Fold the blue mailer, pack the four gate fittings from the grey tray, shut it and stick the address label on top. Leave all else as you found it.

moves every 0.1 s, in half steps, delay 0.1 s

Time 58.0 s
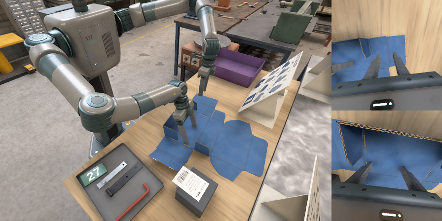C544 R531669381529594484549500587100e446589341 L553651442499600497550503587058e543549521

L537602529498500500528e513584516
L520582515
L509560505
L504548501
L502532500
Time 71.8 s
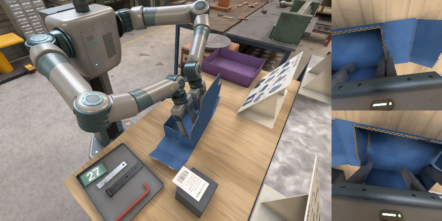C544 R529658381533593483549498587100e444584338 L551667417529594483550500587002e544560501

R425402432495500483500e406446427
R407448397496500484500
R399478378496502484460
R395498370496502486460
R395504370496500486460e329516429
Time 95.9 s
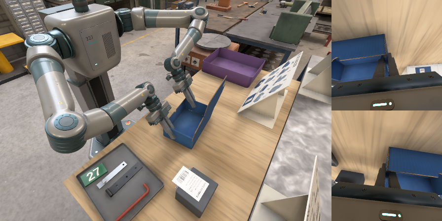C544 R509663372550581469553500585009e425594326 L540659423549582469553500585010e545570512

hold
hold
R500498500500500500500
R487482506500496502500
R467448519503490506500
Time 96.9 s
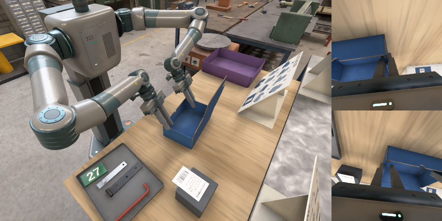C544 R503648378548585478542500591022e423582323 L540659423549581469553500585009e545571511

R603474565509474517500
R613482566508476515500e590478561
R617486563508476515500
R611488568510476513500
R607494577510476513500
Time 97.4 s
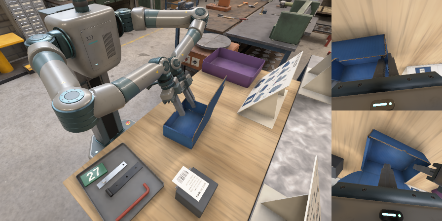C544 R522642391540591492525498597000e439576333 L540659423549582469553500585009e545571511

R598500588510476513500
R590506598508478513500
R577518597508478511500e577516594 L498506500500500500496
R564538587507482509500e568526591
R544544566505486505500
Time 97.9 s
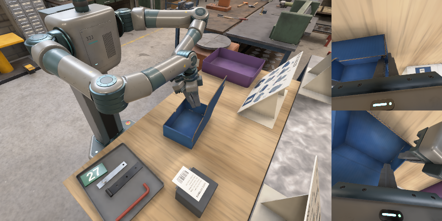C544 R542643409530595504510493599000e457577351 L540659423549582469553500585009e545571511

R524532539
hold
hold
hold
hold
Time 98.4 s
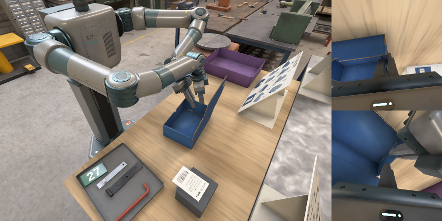C544 R548648418527596507504491600000e462580360 L540659423549582469553500585008e545570511

hold
hold
R498510498 L498508500
R499522496 L498510500
R499530496 L498512500
R499536496 L498516500
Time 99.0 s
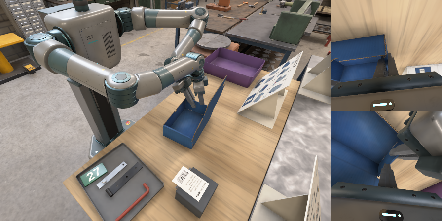C544 R548649418528596508504491600000e462581360 L540659423549582469553500585008e545570511

R499544496 L498518500
R499552496 L498520500
R499556496 L498520500500500502508
R499558496 L498520500
hold
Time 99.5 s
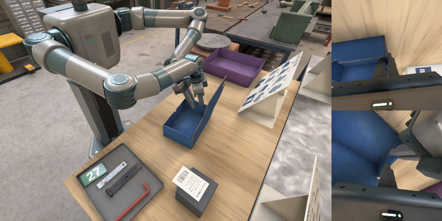C544 R548650417529595508504490599000e462582360 L540661423549581469553500585010e545572511

R499556496
hold
hold
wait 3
R499518496497500505500 L502500500
R493482491497498505500 L500494500502500500513
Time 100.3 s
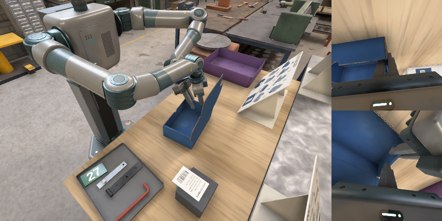C544 R548650417529595509503490599000e462583359 L540662423549582469553500585010e545573511

R462456465495490507500 L500492500
R427438432493482505500e455454432 L500490498500500500500
R400440400491476505500e426454402
R389460379491474505522e411470396
R393486367493472507500e406488399
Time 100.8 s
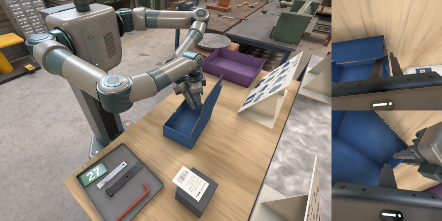C544 R540643409525596508496493600000e456577350 L541661423549582470553500585023e546571511

R400498361493472509500e401494406 L498496502502504500500
R403506357493472509500e400500414 L485478510510522502500
R403504357493472509500e395498421 L468448519519542505500
R400504359493472509500e394496427 L454426527525560506500
R400504359493472509500 L448418532529566508500
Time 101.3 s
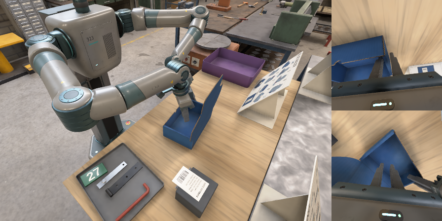C544 R520642381519598507477497597022e435575330 L539658424545584469561497579023e545567513

R400508359493472509500 L454418529529570508500
R404506359493472509500 L465418525531570507500
R404506359493472507500 L486418516531570507500
R404508361493472507500e399496461 L505420509531570507500
R404510359493474507500 L531422501531570507500e479430507
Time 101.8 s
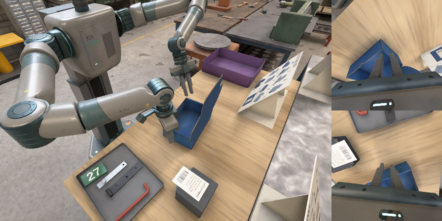C544 R501643352512599506458500591022e412575318 L531641430526592470591487540023e542546522

R406512359491474507500 L548422495530570510503e483448494
R408512358491474509500 L559422489530570510500
R408516360491472509500 L563424488529572508500
R408518358493472509500 L565426486529572508500
R410524362493472507500 L567428486529570508500
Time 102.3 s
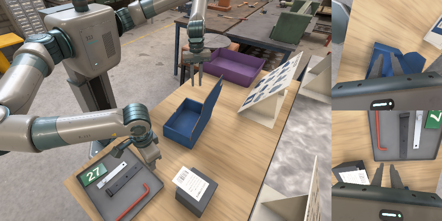C544 R482646323506600503442501581022e393574312 L540626429509598483599490490026e539535522

R421544378493476505500 L574434481527562506500
R437564404493480505500 L585444473523552505500e496502408
R460558439 L603460458515536504500e496514395
L614478448509520503500e496526391
L587490461504508501500
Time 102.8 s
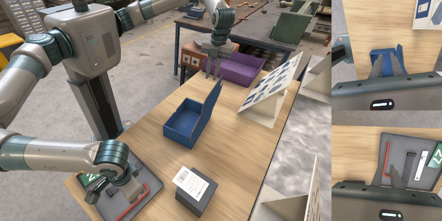C544 R468655299502600500429501571022e382578311 L557613424499600499587500450026e538535507

R498500500 L550496480
hold
hold
hold
hold
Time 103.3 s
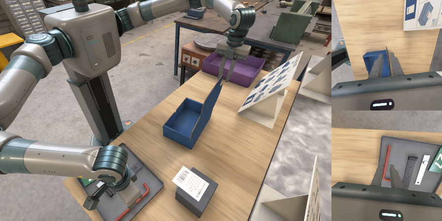C544 R467657298502600499429502570022e381579311 L568612419498600501585502447026e538538498

hold
L500500502
R503498506 L501500504
L501500506
R503496506
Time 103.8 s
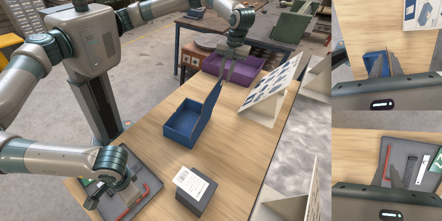C544 R467657298502600499429502570022e382579311 L568612418499600501585502447026e538538497

hold
hold
hold
R503534506500504500500 Le497514494
R507566507500506500500
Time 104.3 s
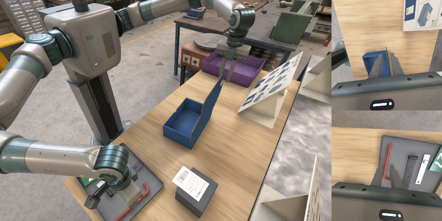C544 R467657298502600499429502570022e382579311 L568612419499600501585502447026e538538498

R507582507
R507570505
R501544504
hold
hold
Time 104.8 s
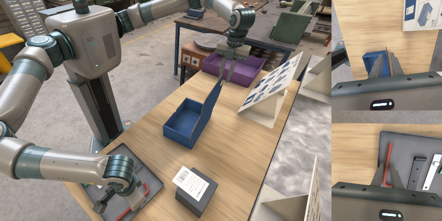C544 R469669299501600499431501572022e384585311 L568612419499600501585502447026e538539498

hold
hold
hold
R499510504500500500478
hold
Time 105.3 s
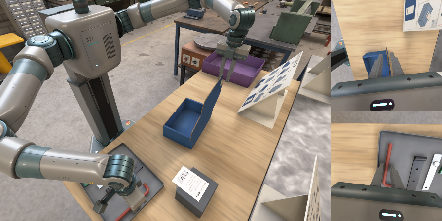C544 R469669299501600499431501572020e385586311 L568612419499600501585502447026e538539497

R498510502
hold
R501482508499496496500
R509430517497490494500
R529394542495482493500e504458497
R557386580493478491500e535454501
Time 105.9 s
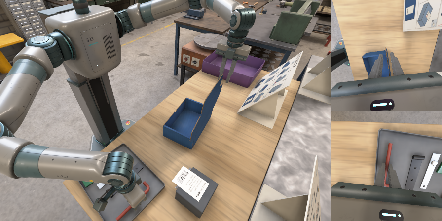C544 R470665300503600499429503570011e384585311 L569613418499600501585502447026e538539498

R580408613493478493500e562466507
R599430633493478491500e589472513
R606444638493478493500
R604454642495478493500
R601464647495482493500
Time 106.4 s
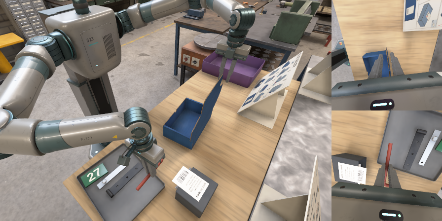C544 R487648323509599494419511558011e394577312 L569612419499600501585502447026e538539498

R599472649
R598482653e631494551
R596490653e637496562
R596498655e641498574
R594500656e638502582
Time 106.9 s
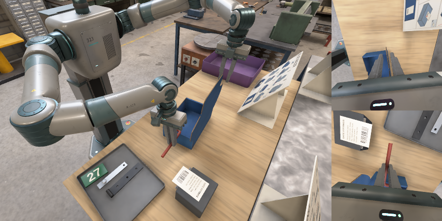C544 R507644353512599493416514552011e419575321 L568612419499600501585502447026e538539498

R594500656e633504591
R592500654e628504600
R592500654
R592500656
R576500630
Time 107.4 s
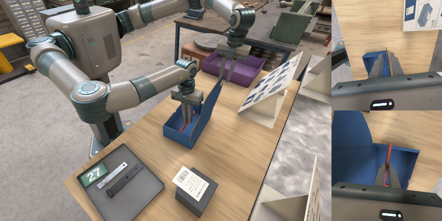C544 R527645384511599493416514552011e446575339 L569612419499600501585502447026e538539498

R547500584
hold
hold
R498496498
hold
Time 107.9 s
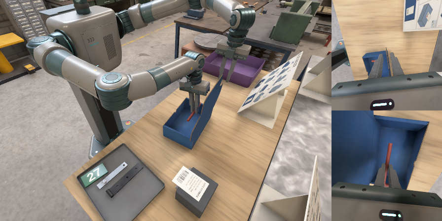C544 R535646398512599493416514552011e458576353 L569612419499600501585502447026e538539498

R498504500
R498538500
R498580500e505546509
R498610498
R498616498
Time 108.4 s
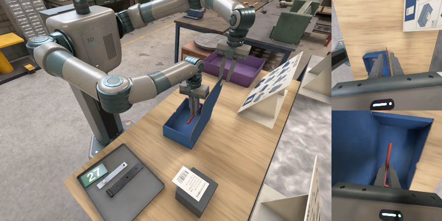C544 R535653398512599493416514552011e458579353 L569612419499600501585502447026e538539498

R498594498
R498564500
R498532500
hold
hold
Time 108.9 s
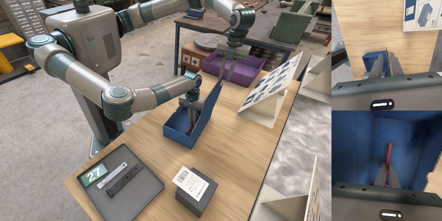C544 R535669398512599493416514552011e458590354 L569612419499600501585502447026e538539498

hold
hold
R496502499500500500510
hold
hold
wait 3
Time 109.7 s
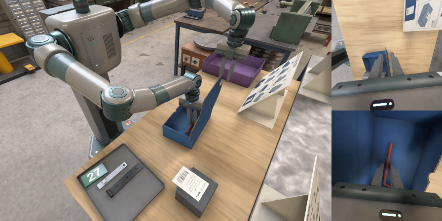C544 R535669398513599493416514553020e457590354 L569612419499600501585502447026e538539498

R492474499501500504500
R481424497503500510500
R471378492508500513500e498432484
R456352488511500517500e490420477
R430368478510502515500e471430456
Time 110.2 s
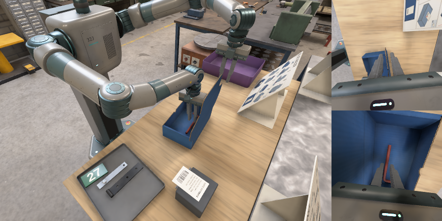C544 R533657397508600496416509553021e457585353 L569612419498600501585502447026e538539498

R397408461508506511500e441452428
R367454447503510506540
R349482440503512504500
R341496437500512502500
R339502437502512502500
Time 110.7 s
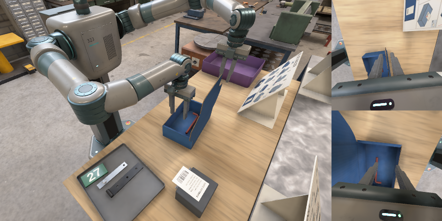C544 R511643388503600499418503557061e444575338 L569612419499600501585502447026e538539498

R339504437500514502500
R341506439501514504500e364502419
R341506439501512504500
R341506439501512504500
R341506437502512502500
